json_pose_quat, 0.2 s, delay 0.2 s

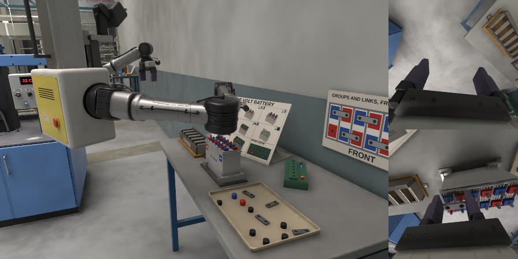R 464 -388 172, 0 -1 -100, -48 -88 1, 46. L 548 232 368, 0 0 -100, 0 -100 0, 94. Base. Camera -394 -1016 477, 70 66 -27, 68 -74 -3
{"right": {"position": [0.464, -0.388, 0.172], "rotation": [0.004, 0.969, -0.248, 0.000], "gripper": 0.046}, "left": {"position": [0.548, 0.232, 0.368], "rotation": [0.000, -1.000, 0.000, 0.000], "gripper": 0.094}, "base": [0.000, 0.000, 0.000]}

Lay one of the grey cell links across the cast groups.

{"right": {"position": [0.463, -0.388, 0.156], "gripper": 0.038}}
